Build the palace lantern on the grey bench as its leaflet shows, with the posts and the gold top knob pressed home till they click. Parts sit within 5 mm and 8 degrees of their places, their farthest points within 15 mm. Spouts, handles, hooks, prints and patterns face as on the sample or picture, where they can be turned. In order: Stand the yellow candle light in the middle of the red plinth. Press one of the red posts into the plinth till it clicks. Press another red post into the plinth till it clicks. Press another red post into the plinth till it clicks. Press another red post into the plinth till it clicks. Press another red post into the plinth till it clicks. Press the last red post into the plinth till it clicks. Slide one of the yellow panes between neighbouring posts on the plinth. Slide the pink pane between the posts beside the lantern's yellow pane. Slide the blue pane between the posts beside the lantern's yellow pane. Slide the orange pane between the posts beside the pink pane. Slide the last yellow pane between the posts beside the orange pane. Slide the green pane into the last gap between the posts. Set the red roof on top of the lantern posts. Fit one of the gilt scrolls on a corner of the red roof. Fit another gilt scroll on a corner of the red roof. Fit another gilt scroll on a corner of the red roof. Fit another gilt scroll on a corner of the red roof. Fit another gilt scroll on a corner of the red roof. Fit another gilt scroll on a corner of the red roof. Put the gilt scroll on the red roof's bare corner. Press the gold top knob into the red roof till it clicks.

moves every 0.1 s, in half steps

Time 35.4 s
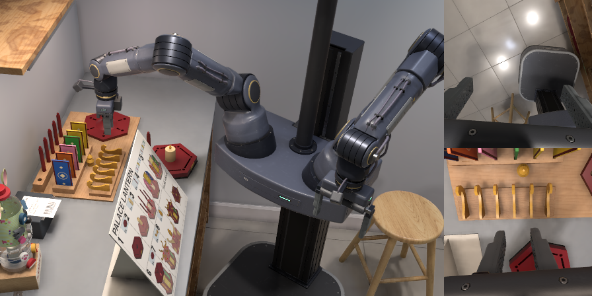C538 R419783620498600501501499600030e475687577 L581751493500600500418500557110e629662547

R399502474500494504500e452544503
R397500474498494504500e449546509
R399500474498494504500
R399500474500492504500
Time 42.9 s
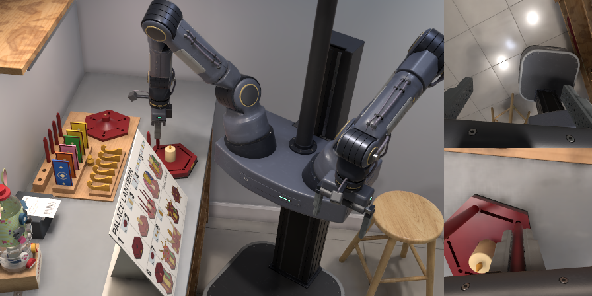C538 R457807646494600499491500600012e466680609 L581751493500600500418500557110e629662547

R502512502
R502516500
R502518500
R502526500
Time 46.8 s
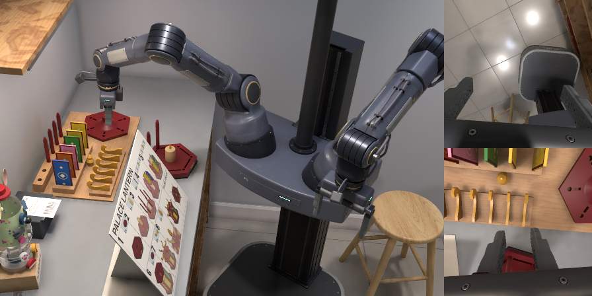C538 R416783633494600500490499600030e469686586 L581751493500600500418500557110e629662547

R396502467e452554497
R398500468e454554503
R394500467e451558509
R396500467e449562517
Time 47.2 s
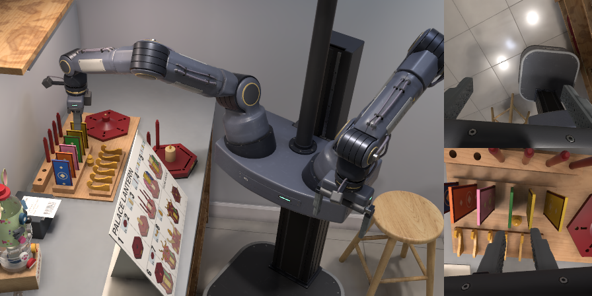C538 R393784626494600500490499600030e459699586 L581751493500600500418500557110e629662547

R396500467e450564525
R406506472e452566531
R425512477e458560533
R453516485498500502500e472544526
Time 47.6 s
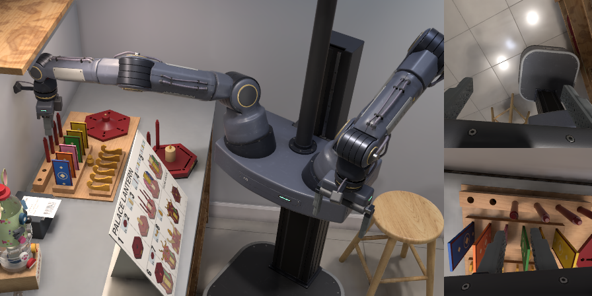C538 R372786619494600500490499600030e448713593 L581751493500600500418500557110e629662548

R480514495
R494506500
hold
R502498500
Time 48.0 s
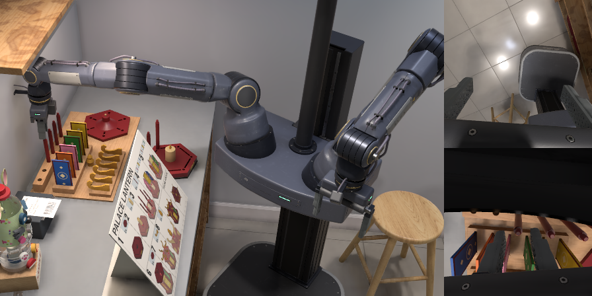C538 R369788618494600500490500600030e446716595 L581751493500600500418500557110e629662548

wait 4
R502496502
hold
hold
hold
R502508500
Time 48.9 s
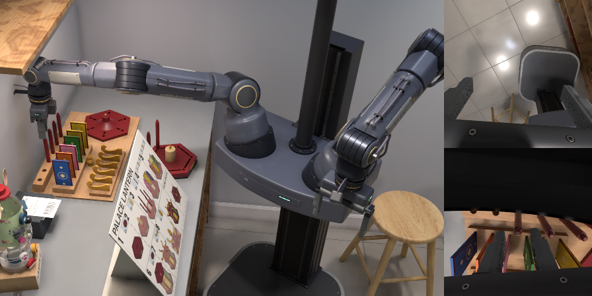C538 R369788618494600499490500600030e446716595 L581751493500600500418500557110e629662548

R502524500
R502550500
R502568500
R502578500
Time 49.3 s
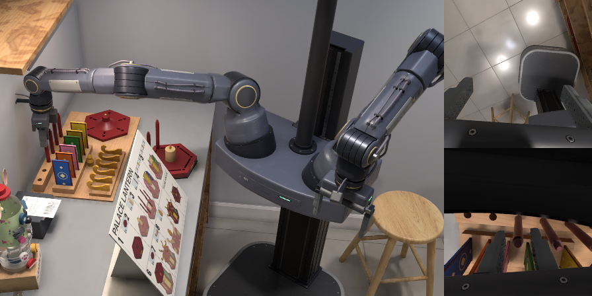C538 R369798618494600500490500600030e445721594 L581751493500600500418500557110e629662548

R502574502e492546496
R504554502
R502532500500500500470
R502516500
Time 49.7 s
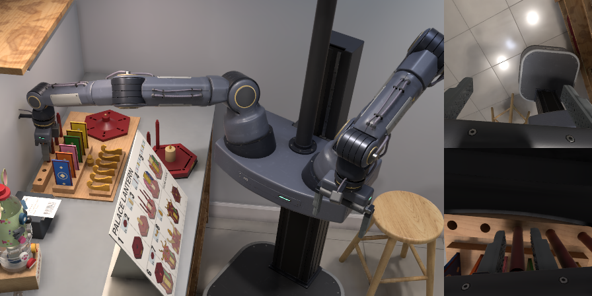C538 R369811618494600500490500600030e443728594 L581751493500600500418500557110e629662547

hold
hold
hold
hold
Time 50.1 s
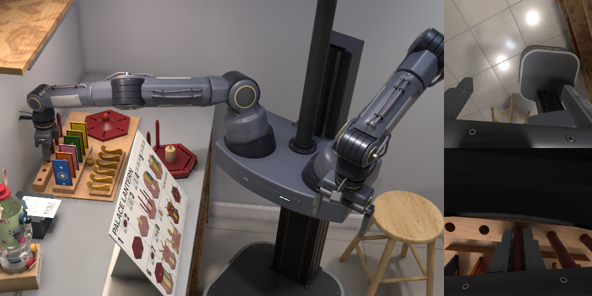C538 R369812618494600500490500600012e443729594 L581751493500600500418500557110e629662547

hold
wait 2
R502486500
R502468500
R504444500
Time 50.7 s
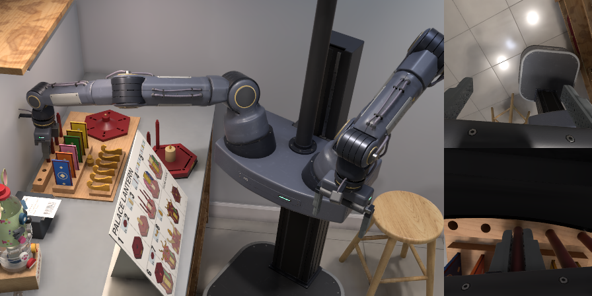C538 R369808618494600499490500600012e444727594 L581751493500600500418500557110e629662547

R504424500
R506410500
R512408501e519454491
R522418499
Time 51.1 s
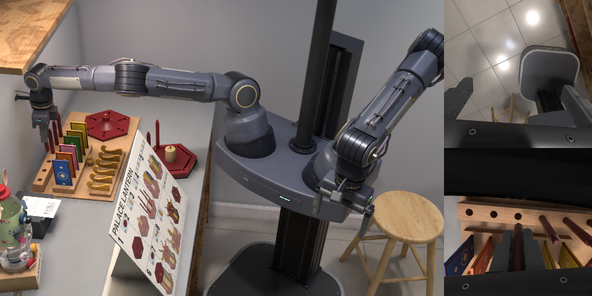C538 R370791618494600500490500600012e447717593 L581751494500600500418500557110e629662547

R530424500
R542436501
R550448499
R558462498
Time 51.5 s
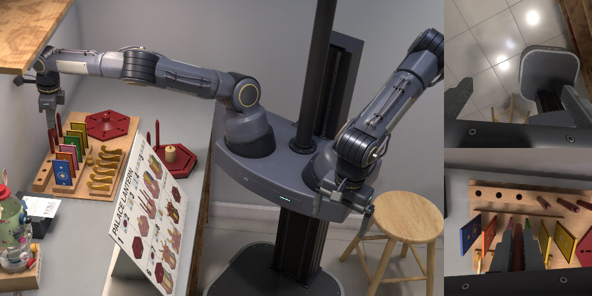C538 R378777618494600499490500600012e454704589 L581751493500600500418500557110e629662547

R566474498
R576486499e550454467
R584498499e554458465
R588510499e554460471
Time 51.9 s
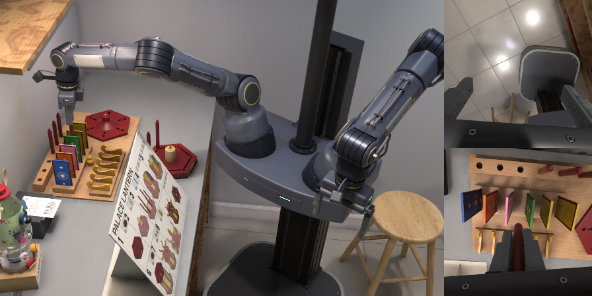C538 R394774617493600499490500600012e465693583 L581751493500600500418500557110e629662547

R594520498e556460475
R596528498e554466477
R598534498e549470481
R600538500500500500500e547472485
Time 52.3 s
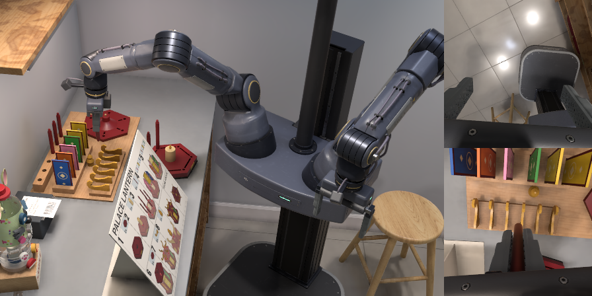C538 R415780617493600499490500600012e477685578 L581751493500600500418500557110e629662547

R598538500
R598538498
R598538498
R598538498e530480502
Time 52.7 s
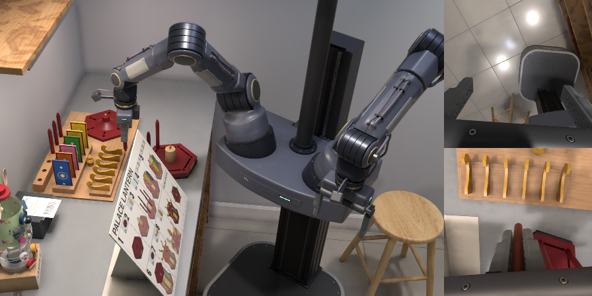C538 R437789616493600499490500600012e485679578 L581751493500600500418500557110e629662547

R600540498e526482506
R596542500
R590544500
R568544500
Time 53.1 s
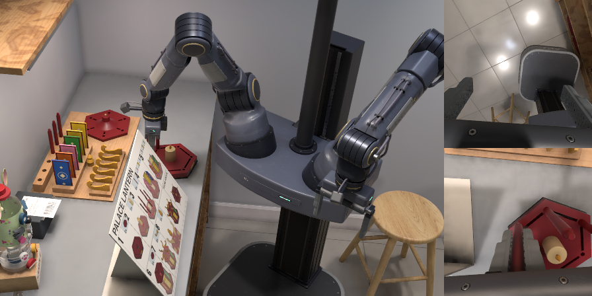C538 R457798615493600499490500600012e488674583 L581751493500600500418500557110e629662547

R546542501
R522532501
R506518500
hold
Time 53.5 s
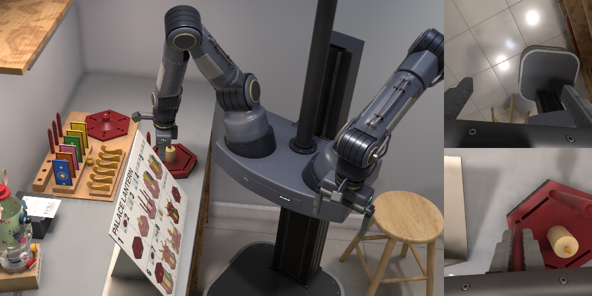C538 R463806615493600500490500600012e482675590 L581751493500600500418500557110e629662547

R502500502500500500500
hold
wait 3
R500500500
R498502500
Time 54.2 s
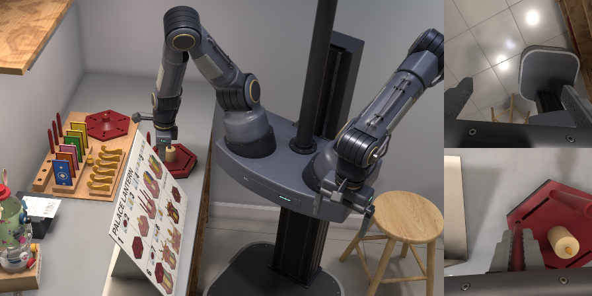C538 R463806615494600500490500600012e481675589 L581751493500600500418500557110e629662547

hold
hold
hold
R502500502
R502504502e494506496
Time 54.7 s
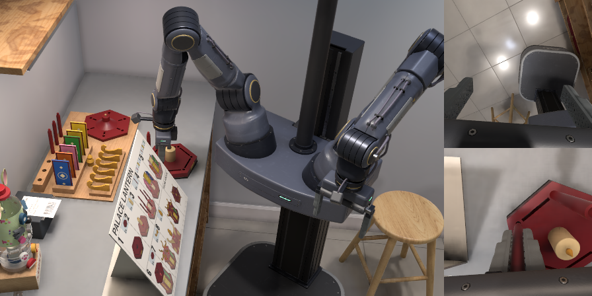C538 R463806615493600500490500600012e481675589 L581751493500600500418500557110e629662547

R502508502
R502512502
R502516502
R502520502
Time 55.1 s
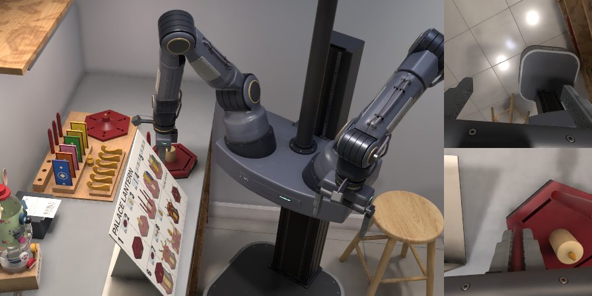C538 R463809615493600499490500600012e478677589 L581751493500600500418500557110e629662547

R502524502
R500526502
R500524502
hold
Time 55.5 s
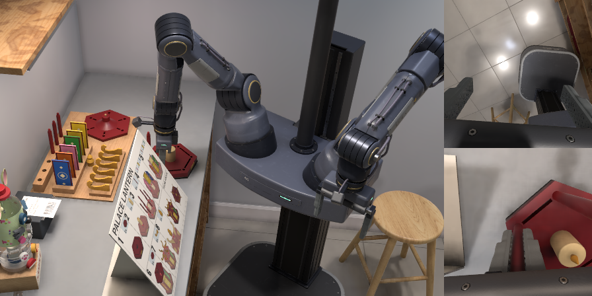C538 R463810615493600499490500600012e475679588 L581752493500600500418500557110e629662547

R500514502
R500508502500500498518
R500504502
R500500502
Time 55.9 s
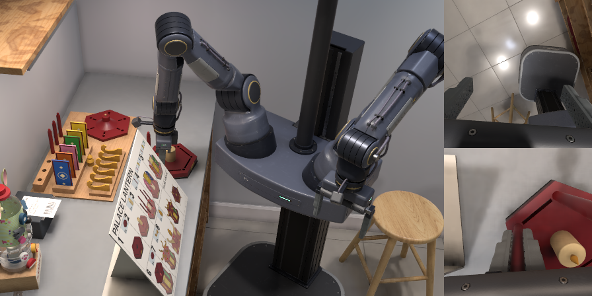C538 R463810615493600499490500600012e476679589 L581751493500600500418500557110e629662547

hold
hold
hold
hold
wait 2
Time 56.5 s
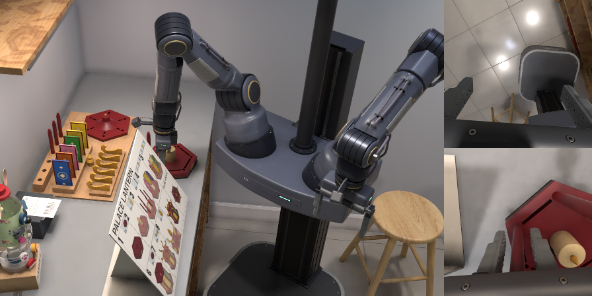C538 R463810615494600499490500600030e476679589 L581751493500600500418500557110e629662547

R502486502
R502470500
R502444500e571460492
R500422502e603462462
